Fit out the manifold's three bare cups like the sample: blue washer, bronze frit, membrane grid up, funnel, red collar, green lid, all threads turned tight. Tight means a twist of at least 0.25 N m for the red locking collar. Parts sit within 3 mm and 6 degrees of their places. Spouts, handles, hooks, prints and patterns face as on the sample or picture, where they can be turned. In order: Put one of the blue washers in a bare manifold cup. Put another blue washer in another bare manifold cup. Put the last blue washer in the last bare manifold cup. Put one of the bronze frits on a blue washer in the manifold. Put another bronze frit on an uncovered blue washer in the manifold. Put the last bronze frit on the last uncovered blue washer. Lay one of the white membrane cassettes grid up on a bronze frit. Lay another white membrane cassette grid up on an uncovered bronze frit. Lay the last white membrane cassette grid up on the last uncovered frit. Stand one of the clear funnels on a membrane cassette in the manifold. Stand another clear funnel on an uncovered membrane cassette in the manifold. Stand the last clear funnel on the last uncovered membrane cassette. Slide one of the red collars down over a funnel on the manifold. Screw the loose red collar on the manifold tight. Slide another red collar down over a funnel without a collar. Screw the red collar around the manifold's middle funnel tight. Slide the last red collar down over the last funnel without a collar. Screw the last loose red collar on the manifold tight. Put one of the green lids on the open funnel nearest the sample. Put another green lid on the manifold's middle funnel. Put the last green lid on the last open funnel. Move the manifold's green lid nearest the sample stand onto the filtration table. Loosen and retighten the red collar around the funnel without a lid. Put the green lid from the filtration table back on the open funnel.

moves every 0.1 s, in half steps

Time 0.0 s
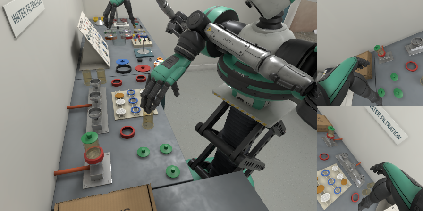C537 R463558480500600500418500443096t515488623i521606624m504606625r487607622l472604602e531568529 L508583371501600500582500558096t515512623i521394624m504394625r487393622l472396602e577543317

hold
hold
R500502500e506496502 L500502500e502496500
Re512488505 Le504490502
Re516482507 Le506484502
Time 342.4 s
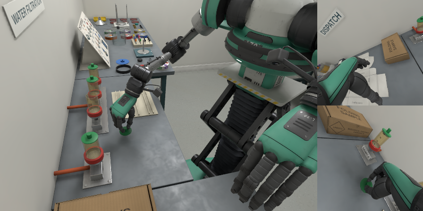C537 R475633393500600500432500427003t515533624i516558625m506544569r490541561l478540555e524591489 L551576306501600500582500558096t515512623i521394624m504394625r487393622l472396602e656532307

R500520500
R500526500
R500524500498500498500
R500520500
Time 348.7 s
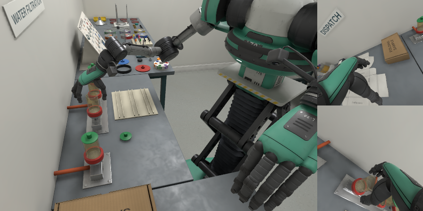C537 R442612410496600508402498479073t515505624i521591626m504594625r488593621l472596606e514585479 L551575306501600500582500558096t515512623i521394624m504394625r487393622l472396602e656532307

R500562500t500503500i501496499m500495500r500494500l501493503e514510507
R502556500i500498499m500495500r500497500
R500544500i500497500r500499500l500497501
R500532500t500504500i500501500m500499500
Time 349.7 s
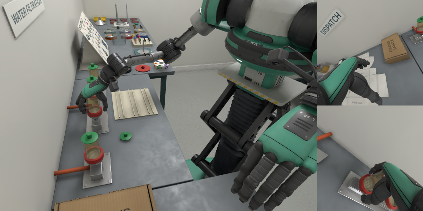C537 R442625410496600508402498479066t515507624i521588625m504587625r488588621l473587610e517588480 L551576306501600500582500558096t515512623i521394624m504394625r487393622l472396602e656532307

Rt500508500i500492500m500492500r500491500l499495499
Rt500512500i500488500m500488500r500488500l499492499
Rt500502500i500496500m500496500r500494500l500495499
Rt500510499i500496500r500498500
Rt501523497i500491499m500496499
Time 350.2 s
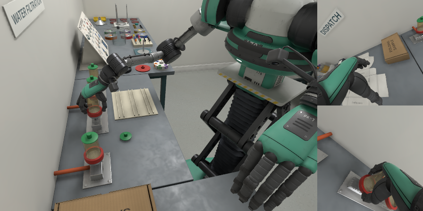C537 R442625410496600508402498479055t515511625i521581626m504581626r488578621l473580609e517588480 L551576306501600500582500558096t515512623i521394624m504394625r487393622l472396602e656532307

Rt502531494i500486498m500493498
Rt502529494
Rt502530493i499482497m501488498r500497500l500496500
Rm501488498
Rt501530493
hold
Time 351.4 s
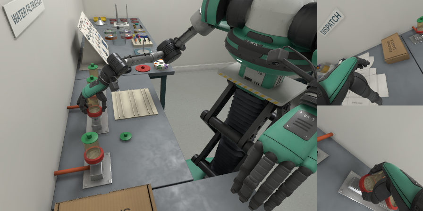C537 R442625410496600507403498478052t516514625i521581625m504581625r488575621l473577609e518588481 L551576306501600500582500558096t515512623i521394624m504394625r487393622l472396602e656532307

R500498500500484500500
R500498500500450500500
R502498502500412500500
R504498502500394500500t496531493m501490498
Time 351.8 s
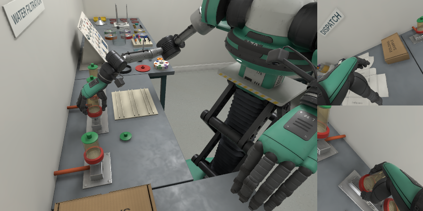C537 R442625410494600506415498448052t519514625i520581625m503581625r488575621l473577609e516585488 L551576306501600500582500558096t515512623i521394624m504394625r487393622l472396602e656532307

R504498502498392500500
R504498504498392500500
R502498504498394500500
R500496502498420500500e473478482
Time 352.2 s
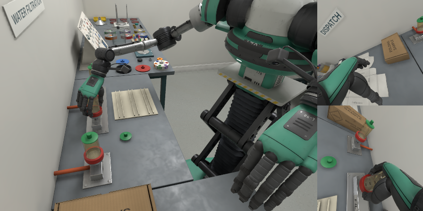C537 R442625411491600500473498404052t515514625i521581625m504582626r488575621l473577609e511577492 L551576306501600500582500558096t515512623i521394624m504394625r487393622l472396602e656532307

R500496500498454500500
R500498500500478500500
R500498500500486500500
R500498500500488500500
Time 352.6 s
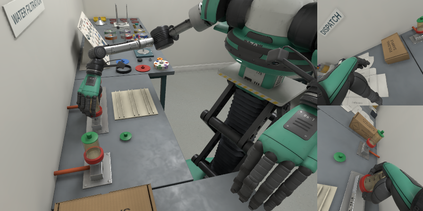C537 R442625411491600498496497400052t515514625i521581625m504582626r488575621l473577609e509575489 L551575306501600500582500558096t515512623i521394624m504394625r487393622l472396602e656532307

R500500498500488500500
R500500498500488500500
R500500500500490498500
hold
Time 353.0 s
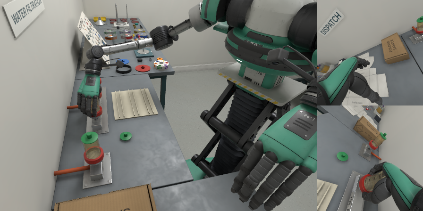C537 R442625411491600497504497400052t515514625i521581625m504582626r488575621l473577609e508575487 L551575306501600500582500558096t515512623i521394624m504394625r487393622l472396602e656532307

R500500498500498500500
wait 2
Rt501519497i500489499m500493499
Rt500503500i500498500m500499500
Rt500499500i500501500m500501500r500501500l500501500
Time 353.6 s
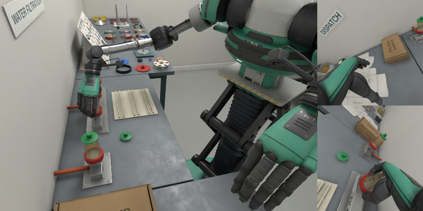C537 R442625411491600497504497400055t515512625i521581625m504582626r488575621l473577609e508575487 L551576306501600500582500558096t515512623i521394624m504394625r487393622l472396602e656532307

Rt500499500i500502500m500502500r500502500l500502500
Rt500499500i500502500m500502500r500503500l500503500
Rt500499500i500503500m500503500r500503500l500503500
Rt500492499i500507500m500507500r500511500l500510500
Ri500505500m500505500l501508500
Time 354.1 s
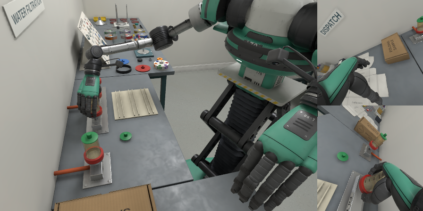C537 R442625410491600497504497400063t515509625i521586625m504586626r488581622l472583610e508575487 L551576306501600500582500558096t515512623i521394624m504394625r487393622l472396602e656532307

Rt500496500i500501500m500501500l501505500
Rt500501500l500502500
Rl499502500
hold
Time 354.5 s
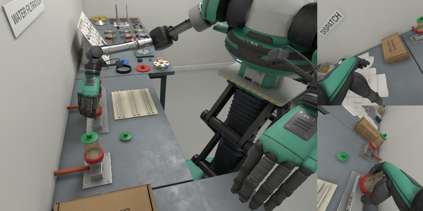C537 R442625410491600497504497400067t515506624i521587625m504588626r488588621l472589609e508575487 L551576306501600500582500558096t515512623i521394624m504394625r487393622l472396602e656532307

Rl500501500
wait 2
R500474502t500502500r500497500l500497500
R500450502500502500500t500507500i500497500m500498499l500497500
R500436500500516500500t500503500i500498500r500498500l500499500
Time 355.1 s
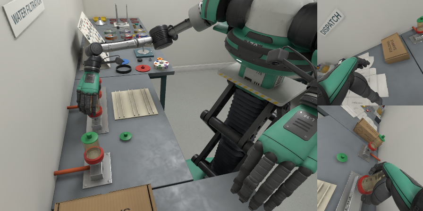C537 R442620411491600497504497400064t515508624i521587625m504587626r488586621l473587609e507574488 L551576306501600500582500558096t515512623i521394624m504394625r487393622l472396602e656532307

R504444500500526500500t500505500i500497500r500499500l500501500
R502464500500522500500t500499500i500499500m500498500l500499500
R500484500l500499500
hold
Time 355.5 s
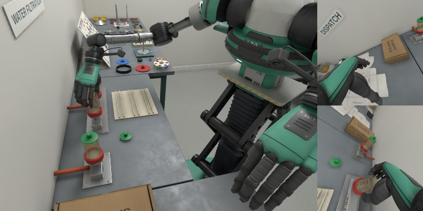C537 R442612411491600498491497400059t515510624i521584625m504584625r488585621l472586609e507572492 L551575306501600500582500558096t515512623i521394624m504394625r487393622l472396602e656532307

hold
Rt500503500i500497500m500497500r500497500l500497500
Rt500509500i500492500m500492500r500492500l500492500
Rt500512500i500488500m500488500r500488500l500488500
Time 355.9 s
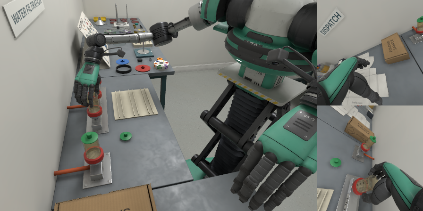C537 R442612411491600498491497400053t515513624i521581625m504581625r488581621l472582609e507572492 L551576306501600500582500558096t515512623i521394624m504394625r487393622l472396602e656532307

Rt500503500i500499500m500499500r500494500l500495500
Rt501507500i500497500m500499500r500495500l500496500
Rt501507499i500497500m500499500
R500500500500498500500t501508499l500498500
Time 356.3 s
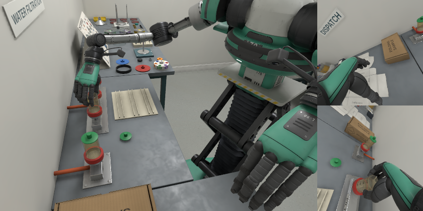C537 R442612411491600498491497400040t515521624i521575626m504577625r488573622l472575609e507572492 L551576306501600500582500558096t515512623i521394624m504394625r487393622l472396602e656532307

R500500500500484500500t500507499i500495499m500496500r500497500l500497500
R500498500500472500500t500507499i500494499m500495499r500497500l500497500
R500498500500478500500r500497500l500497500
hold
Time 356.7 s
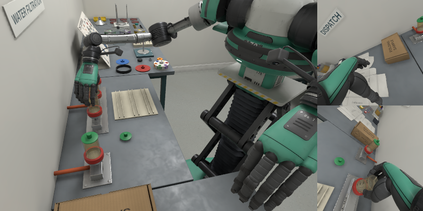C537 R442612411491600497504497400039t516521624i521574625m504575625r488570621l472572609e506571489 L551576306501600500582500558096t515512623i521394624m504394625r487393622l472396602e656532307

Rt500508498
hold
Rt500506499i499497499m500498499
Rt500502500i500499500m500499500
